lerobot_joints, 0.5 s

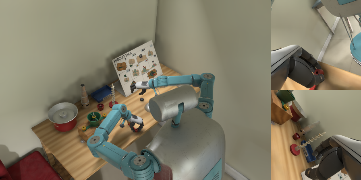R joints 97 67 -86 117 48 -38 28, 611 -242 142, 43 0 -90, 74 57 36, 39, tips 15 20 124, 21 74 126, 4 73 125. L joints 87 9 -83 82 102 -69 -56, 445 -75 26, 0 0 -100, 54 84 0, 13, tips 15 -31 124, 21 -59 125, 4 -60 125. Torso joints 173. Base. Camera -279 704 1290, 52 -55 -66, -71 -70 2
{"right_j1.pos": 97.2, "right_j2.pos": 67.1, "right_j3.pos": -85.9, "right_j4.pos": 116.6, "right_j5.pos": 48.4, "right_j6.pos": -37.9, "right_j7.pos": 28.3, "right_grip.pos": 40, "right_thumb_x.pos": 15.1, "right_thumb_y.pos": 20.0, "right_thumb_z.pos": 124.3, "right_index_x.pos": 20.8, "right_index_y.pos": 74.1, "right_index_z.pos": 125.7, "right_middle_x.pos": 4.1, "right_middle_y.pos": 73.5, "right_middle_z.pos": 125.1, "left_j1.pos": 86.9, "left_j2.pos": 9.3, "left_j3.pos": -82.5, "left_j4.pos": 82.5, "left_j5.pos": 101.9, "left_j6.pos": -69.4, "left_j7.pos": -56.4, "left_grip.pos": 14, "left_thumb_x.pos": 15.3, "left_thumb_y.pos": -31.0, "left_thumb_z.pos": 123.8, "left_index_x.pos": 20.8, "left_index_y.pos": -58.6, "left_index_z.pos": 125.3, "left_middle_x.pos": 3.7, "left_middle_y.pos": -59.6, "left_middle_z.pos": 125.2, "t1.pos": 173.3, "forward.pos": 0.0, "left.pos": 0.0, "turn_left.pos": 0.0}

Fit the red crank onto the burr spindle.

{"right_j1.pos": 97.2, "right_j2.pos": 67.1, "right_j3.pos": -85.9, "right_j4.pos": 116.6, "right_j5.pos": 48.3, "right_j6.pos": -37.9, "right_j7.pos": 28.3, "right_grip.pos": 41, "right_thumb_x.pos": 15.4, "right_thumb_y.pos": 19.5, "right_thumb_z.pos": 124.3, "right_index_x.pos": 20.7, "right_index_y.pos": 74.2, "right_index_z.pos": 125.7, "right_middle_x.pos": 4.1, "right_middle_y.pos": 73.4, "right_middle_z.pos": 125.1, "left_j1.pos": 89.8, "left_j2.pos": 9.5, "left_j3.pos": -80.1, "left_j4.pos": 84.2, "left_j5.pos": 103.4, "left_j6.pos": -72.1, "left_j7.pos": -53.6, "left_grip.pos": 0, "left_thumb_x.pos": 16.7, "left_thumb_y.pos": -48.9, "left_thumb_z.pos": 117.9, "left_index_x.pos": 20.0, "left_index_y.pos": -47.5, "left_index_z.pos": 121.3, "left_middle_x.pos": 4.7, "left_middle_y.pos": -52.9, "left_middle_z.pos": 122.1, "t1.pos": 173.4, "forward.pos": 0.0, "left.pos": 0.1, "turn_left.pos": 0.0}
